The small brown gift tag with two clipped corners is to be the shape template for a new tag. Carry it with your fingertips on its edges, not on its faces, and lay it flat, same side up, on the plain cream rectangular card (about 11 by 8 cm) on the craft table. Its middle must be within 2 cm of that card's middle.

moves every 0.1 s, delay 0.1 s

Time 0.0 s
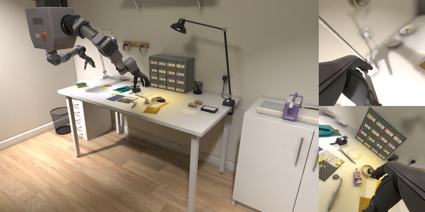C522 R462633663500600500558500581096t515488623i526605624m505606625r484606622l460602603e429548573 L321634839499600500441500419096t515512623i526395624m505394625r484394622l460398603e277595746

hold
Lm500502500
Lm500519499r501511501l500502501
Lm500544485r504542494l505524507
Lm500556462r505563467l511553495
Li500501500m500543456r504552447l512561468
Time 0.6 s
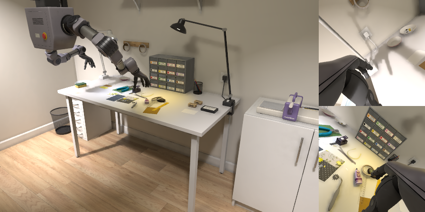C522 R462633663500600500558500581096t515488623i526605624m505606625r484606622l460602603e429548573 L321634839499600500441500419081t515512623i526395624m505437611r487435615l466423610e277595746

Lm500519467r501525456l508541453
Lm500505486r500505477l502512464
Lm500502493r500501493l499499484
Li500501501m500500495r500500495l500499494
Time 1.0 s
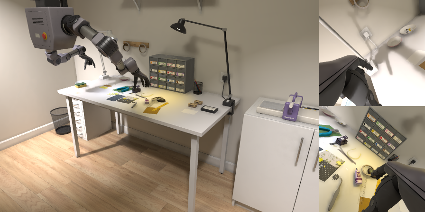C522 R462633663500600500558500581096t515488623i526605624m505606625r484606622l460602603e429548573 L321634839499600500441500419071t515512623i526396624m505457578r489461570l473462563e277595746

L507503496500499500500t500497501i499508501l500500496
L518508490500498500500t500493501i499511501
L530514482499498499500t500490501i499513500
L539519477499497499500t500489501i499511496
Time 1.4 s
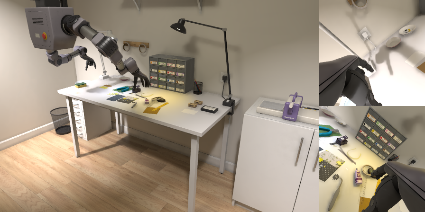C522 R462633663500600500558500581096t515488623i526605624m505606625r484606622l460602603e429548573 L326636836500600500443500418062t515508624i525405626m505456574r489460567l473462560e280596744

L542522476500496499500t500490498i499511491
L543524475500495499500t500489493i499510487
L541526476499495499500t500489488i500503493
L540529477499496499500t500491489i500503494
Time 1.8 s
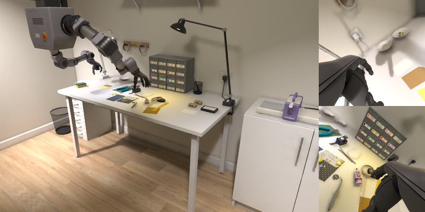C522 R462633663500600500558500581096t515488623i526605624m505606625r484606622l460602603e429548573 L347647825502600499449500414038t515491619i524420614m505456574r489460567l473462560e299600732

L538531478500496498500t500496493i500502497
L536534479500496498500t500499499i500502499
L530534482499496499500t500496500i500504498m500500499r500500498l500500499
L523532486500497499500t500499497i500500499m500501500r500500499l500501500
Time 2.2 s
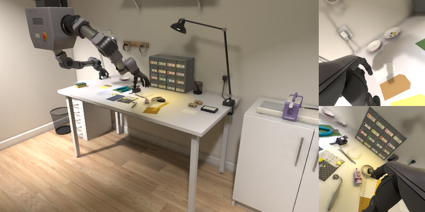C522 R462633663500600500558500581096t515488623i526605624m505606625r484606622l460602603e429548573 L362660817504600498454500411033t515487612i524422612m505456574r489460567l473462560e308600727

L515526491500497499500t500498499i500502499l500500499
L509521494t500496499i500503499m500500498r500499498l500500498
L505512498t500500499i500499500m500500501r500500501l500499500
Lm500500501l500500501
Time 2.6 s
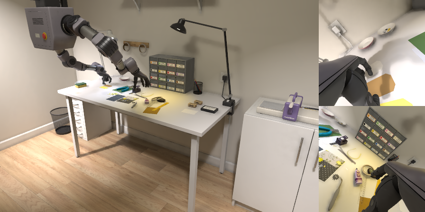C522 R462633663500600500558500581096t515488623i526605624m505606625r484606622l460602603e429548573 L368670813505600498457500410027t515483611i523425610m505457573r489460565l473463558e315597727

hold
hold
L499499499t500501500
L499498499
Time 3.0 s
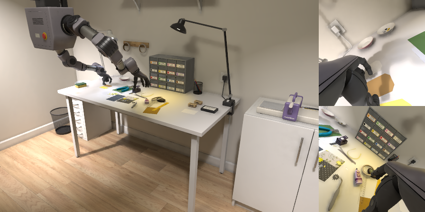C522 R462633663500600500558500581096t515488623i526605624m505606625r484606622l460602603e429548573 L368671813505600498457500410030t515485610i524422610m505457574r489460566l473463559e315597728

L499498499
L500497500
hold
hold
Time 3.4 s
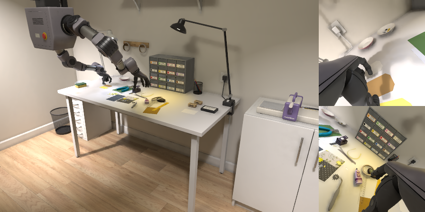C522 R462633663500600500558500581096t515488623i526605624m505606625r484606622l460602603e429548573 L368670813505600498457500410031t515485610i524422610m505457574r489460566l473463559e315597727

hold
L501504500
L502510499500499500500
L502513499
L501512500
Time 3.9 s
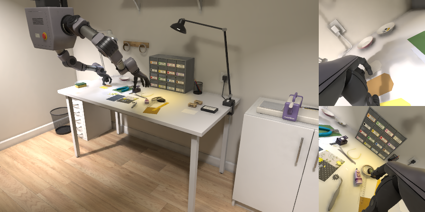C522 R462633663500600500558500581096t515488623i526605624m505606625r484606622l460602603e429548573 L369672813505600498457500410031t515485610i524422610m505457574r489460566l473463559e315597728

L500509501
L500507500
L499507499
Li500499501
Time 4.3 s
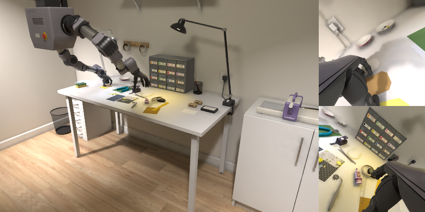C522 R462633663500600500558500581096t515488623i526605624m505606625r484606622l460602603e429548573 L369675813505600498457500410030t516485609i524423610m505457574r489460566l473463559e317595730

L499505498i500498501
hold
L498504498i500497502
Lt500500502
Li500497502
Li500496502
hold
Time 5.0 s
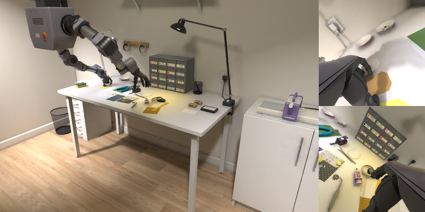C522 R462633663500600500558500581096t515488623i526605624m505606625r484606622l460602603e429548573 L369675813505600498457500410030t516485609i524423610m505457574r489460566l473463559e316595730

Lt500496500i500502500
Lt500495499i500504499
hold
Li500504500
Li500501500
L499504498m500500498r500500498l500500499
Li500501500m500500497l500500498
L499505497t500497500r500500497
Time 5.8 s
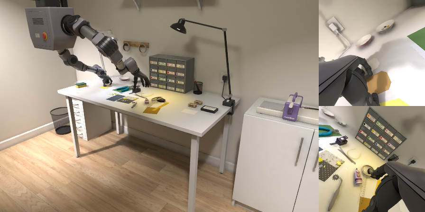C522 R462633663500600500558500581096t515488623i526605624m505606625r484606622l460602603e429548573 L369676813505600498457500410026t516482608i523426609m505457573r489460565l473463559e317595730

Lm500500498r500499498l500499498
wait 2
L498502497
L498500497
L499497498
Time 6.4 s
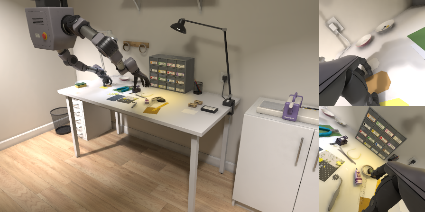C522 R462633663500600500558500581096t515488623i526605624m505606625r484606622l460602603e429548573 L369675813505600498457500410025t516481608i523425609m505457571r489459563l473462557e316596729

L500494499m500500499
L500491500t500499500i500503499r500500499
L500489500
L500488500
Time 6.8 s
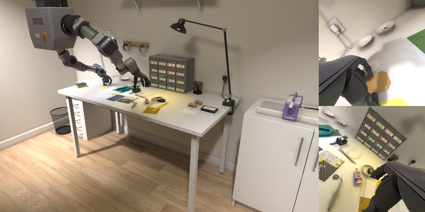C522 R462633663500600500558500581096t515488623i526605624m505606625r484606622l460602603e429548573 L369673813505600498457500410025t515481608i523425610m505457570r489459562l473462557e316597728

L500486500
L496475501500496500500
L490464502500491500500
L480467502499489500500
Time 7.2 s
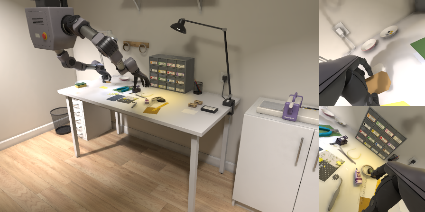C522 R462633663500600500558500581096t515488623i526605624m505606625r484606622l460602603e429548573 L367661813505600498464500407026t515482608i523426609m505457570r489459562l473462557e314599723

L474477502499490501500
L481489502500494501500
L493497501
hold
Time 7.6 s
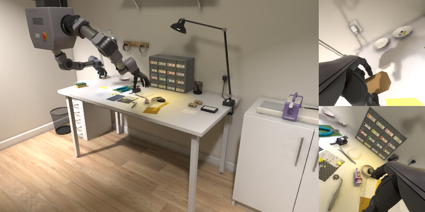C522 R462633663500600500558500581096t515488623i526605624m505606625r484606622l460602603e429548573 L359655813505600498473500404026t515482608i523426609m505457570r489459562l473462557e310601721

hold
hold
B500498500
B500493499
B499488499
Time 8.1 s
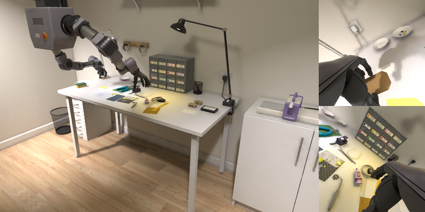C522 R462633663500600500558500581096t515488623i526605624m505606625r484606622l460602603e429548572 L359655813505600498473500404026t515482608i523426609m505457570r489459562l473462557e310601721

B498483499
B498478499
B498474498
B498470497
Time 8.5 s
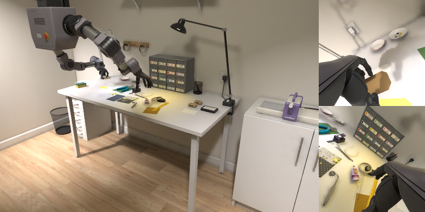C522 R468633658500600500559500581096t515488623i526605624m505606625r484606622l460602603e434548567 L365655809505600498472500404026t515482608i523426609m505457570r489459562l473462557e316601716

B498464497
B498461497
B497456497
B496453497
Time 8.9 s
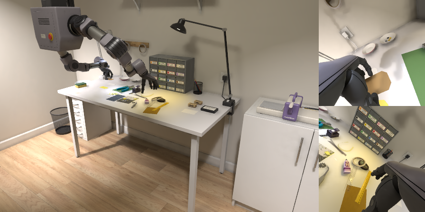C522 R480633647500600500559500581096t515488623i526605624m505606625r484606622l460602603e445548557 L378655799505600498472500404026t515482608i523426609m505457570r489459562l473462557e328601706

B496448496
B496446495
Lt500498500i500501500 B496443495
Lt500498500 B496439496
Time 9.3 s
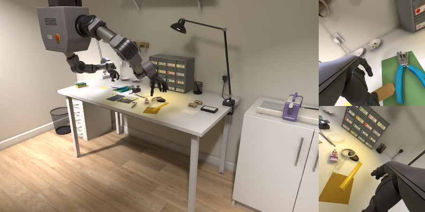C522 R497633631500600500560500580096t515488623i526605624m505606625r484606622l460602603e461548541 L397655783505600498470500405023t516481608i523428609m505457570r489459562l473462557e346601692

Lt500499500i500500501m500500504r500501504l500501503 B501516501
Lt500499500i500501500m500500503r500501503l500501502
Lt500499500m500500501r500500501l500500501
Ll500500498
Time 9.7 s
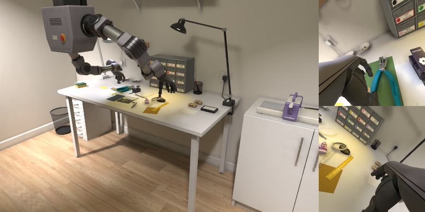C522 R495635633498600502560500580096t515488623i526605624m505606625r484606622l460602603e462548540 L395653786503600500470501404021t516479608i523428609m505457573r489460565l473462559e346601692

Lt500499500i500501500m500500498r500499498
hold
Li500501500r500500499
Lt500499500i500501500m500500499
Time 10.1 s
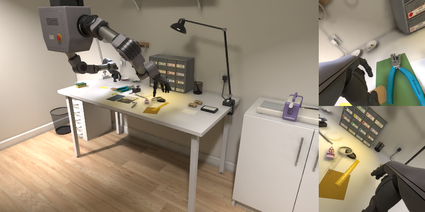C522 R498633630500600500560500580096t515488623i526605624m505606625r484606622l460602603e462548540 L399655783504600499470500405020t516478608i523429609m505457571r489459563l473462557e347601691

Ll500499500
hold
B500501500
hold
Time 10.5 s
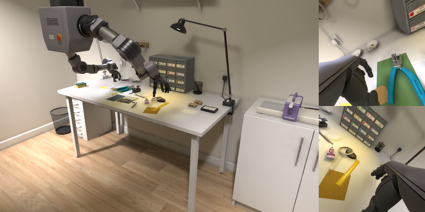C522 R498633629500600500560500580096t515488623i526605624m505606625r484606622l460602603e462548539 L399655782505600498470500405018t516477608i523430609m505457570r489459563l473462557e347601690

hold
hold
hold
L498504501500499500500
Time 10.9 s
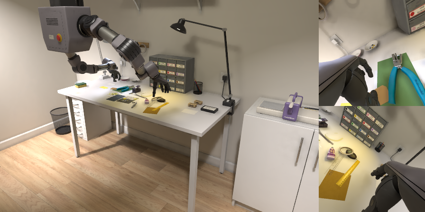C522 R498633629500600500560500580096t515488623i526605624m505606625r484606622l460602603e462548540 L399655782505600498470500405018t516477608i523430609m505457570r489459563l473462557e347601691

L495509502t500503500i500497501m500500501r500500501l500501501
L492514503500498500500t500507501i501494502m500500503r500500503l500501502
L492517504500497500500t500508501i501492501m500500504l500501503
L493518503500497500500
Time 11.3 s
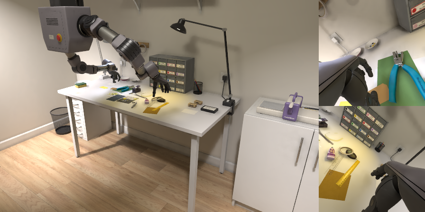C522 R498633629500600500560500580096t515488623i526605624m505606625r484606622l460602603e462548540 L397658783505600498472500404022t516479608i523428610m505457571r489459564l473462558e346602691

L494518502500497499500i500497500
L495517502500497499500r500501501
L496515501500498500500
L499510501501498500500
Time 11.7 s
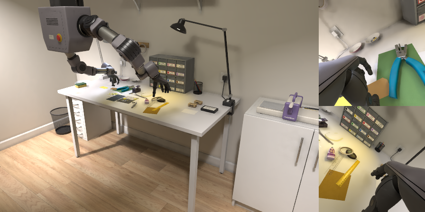C522 R498633629500600500560500580096t515488623i526605624m505606625r484606622l460602603e462548539 L394667784505600498476500403030t516485609i524422610m505457574r489460566l473463560e345601693

L500507501
L500503500
hold
hold
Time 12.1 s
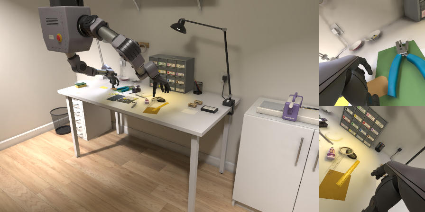C522 R498633629500600500560500580096t515488623i526605624m505606625r484606622l460602603e462548539 L394669784506600499478500402030t516485609i524422610m505457574r489460566l473463560e345601694

hold
L500503500
L500508500499501501500
L500511500
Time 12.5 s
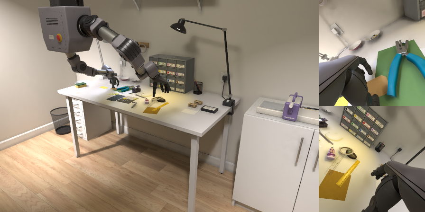C522 R498633629500600500560500580096t515488623i526605624m505606625r484606622l460602603e462548540 L394670784505600499478500403030t516485609i524422610m505457574r489460566l473463560e345601694

L500510500
L500509499
L500507499
L500506500
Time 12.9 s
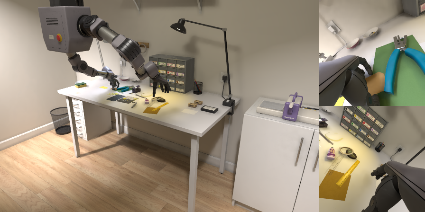C522 R498633629500600500560500580096t515488623i526605624m505606625r484606622l460602603e462548540 L394675784505600498477499403030t516485609i524422610m505457574r489460566l473463560e346600696

L500506500
hold
Lt500500501i500499501
hold
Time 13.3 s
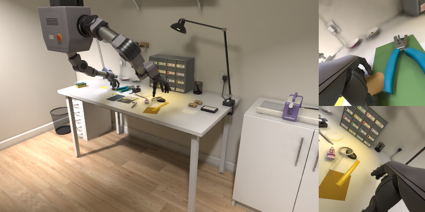C522 R498633629500600500560500580096t515488623i526605624m505606625r484606622l460602603e462548539 L394675785505600499477500403031t515485609i524422610m505457574r489460566l473463560e346600696

Li500499502
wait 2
L499505497t501499500i500503500
Lt500499500i499504500
L499504497
Lt500498500i500501500
L499505497t500497499i500501499m500500498r500499498l500500498
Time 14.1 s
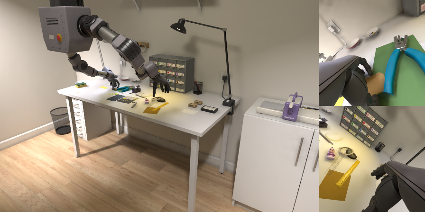C522 R498633629500600500560500580096t515488623i526605624m505606625r484606622l460602603e462548540 L394675785505600499477500403030t515485609i524424610m505457574r489460566l473463560e346600696

hold
L499505498m500500497r500500497
L499505498r500500498l500499498
Lm500500498
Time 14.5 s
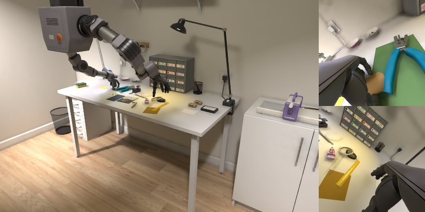C522 R498633629500600500560500580096t515488623i526605624m505606625r484606622l460602603e462548540 L394675785505600499477500403029t515484608i524423609m505457571r489460563l473462557e346600696

hold
L499505497r500500499
hold
hold
Lt501497500i500503500
L499504497m500500499r500500499l500500499
hold
Lt500497500m500499498r500499499
Li500503500l500500499
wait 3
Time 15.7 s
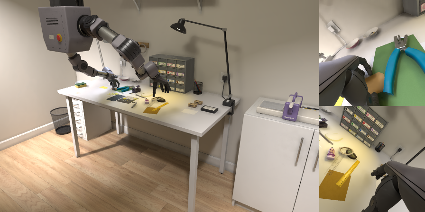C522 R498633629500600500560500580096t515488623i526605624m505606625r484606622l460602603e462548540 L395675785505600499477500403026t516482608i524424609m505456568r488459561l473462555e346600696

Li500503500
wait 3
Lt500498500
hold
hold
L499502497
L498501497
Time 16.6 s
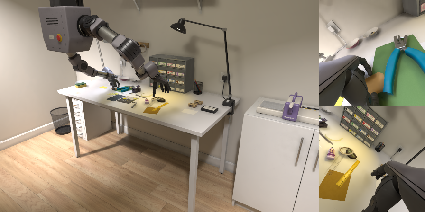C522 R498633629500600500560500580096t515488623i526605624m505606625r484606622l460602603e462548540 L395675785505600499477500403026t515481608i524425609m505456568r488459561l473462555e346600696

L497500499
L496499500t500499500m500501501l500500501
L495499502
L494499503
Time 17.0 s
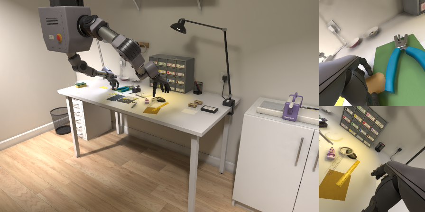C522 R498633629500600500560500580096t515488623i526605624m505606625r484606622l460602603e462548540 L393675784505600498477499403026t515482608i523425609m505456569r488459561l473462555e346600696

L494498503i500502500r500501501
L494497502
L494496502
L494495503
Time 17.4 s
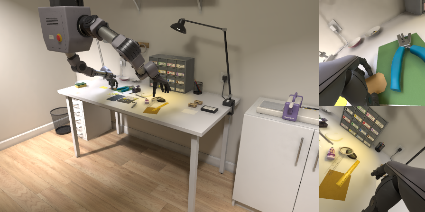C522 R498633629500600500560500580096t515488623i526605624m505606625r484606622l460602603e462548540 L391674785505600498477499403026t515482608i523425609m505457569r489460562l473462556e344601696

L495492503
L497490501
L499489500500501500500
L499490500
